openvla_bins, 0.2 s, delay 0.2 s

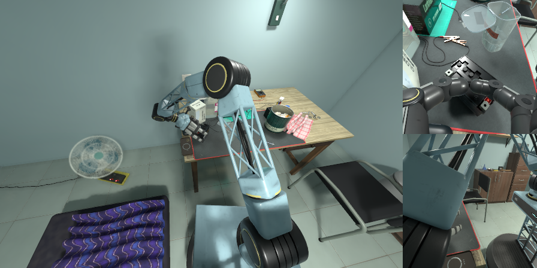R -12 -54 911, 80 25 55, 24 70 -67, 1, tips 0 -14 158, 30 108 170, 0 10 160, -30 106 171. Base. Head 2 48. Camera 1498, 0 -67 -74

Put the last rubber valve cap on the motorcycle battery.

128 131 131 131 140 116 0 128 128 128 128 128 128 128 128 128 128 128 128 128 128 128 128 128
